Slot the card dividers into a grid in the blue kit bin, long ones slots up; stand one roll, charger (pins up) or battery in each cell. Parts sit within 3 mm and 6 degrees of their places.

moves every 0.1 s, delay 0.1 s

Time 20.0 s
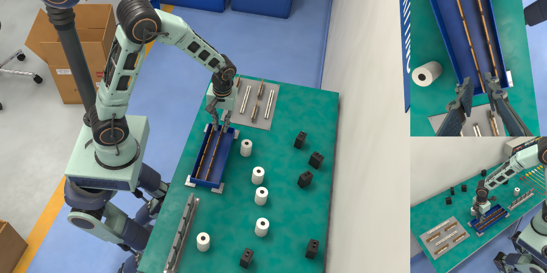C552 R513778485500600499404501526022e459645457

R516502555501500500500
R516502554
R516502553
R514501547
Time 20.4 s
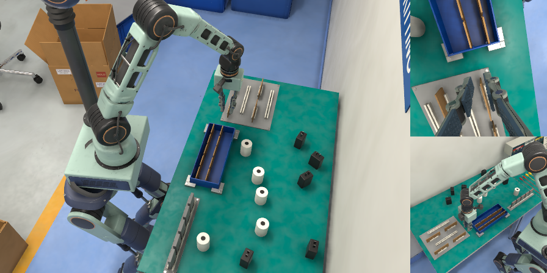C552 R519779509500600499404500526022e467652468

R510501535
R506500520
R502500508501500500500
hold
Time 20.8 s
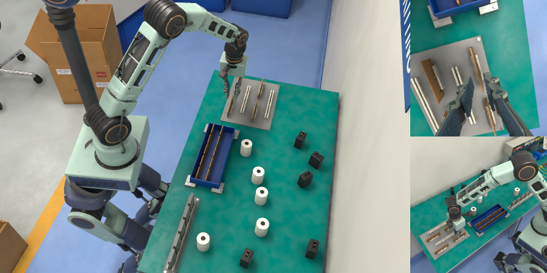C552 R524779524500600499404500526022e472658477

hold
hold
hold
R500510499
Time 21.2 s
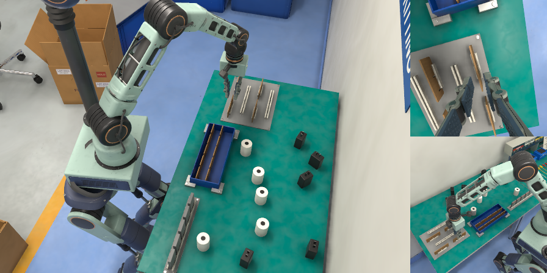C552 R524779525500600500404500526022e472658477

R500519499
R500522499
R500518500
R500511500
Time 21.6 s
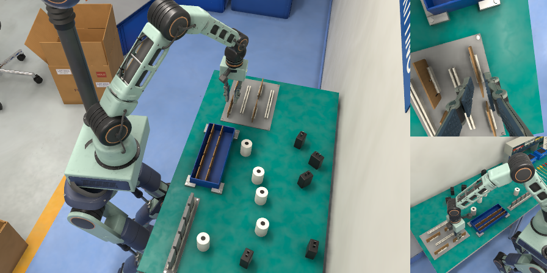C552 R524786524500600500404500526022e474661478

hold
hold
hold
R500500501500500500478
hold
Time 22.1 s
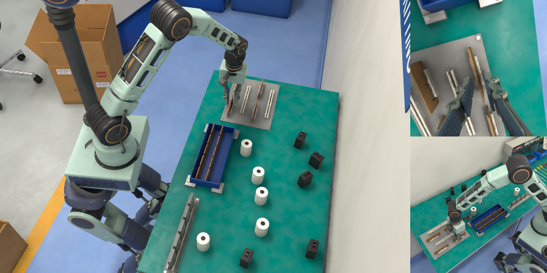C552 R524788524500600500404500526022e475662479

hold
hold
hold
hold
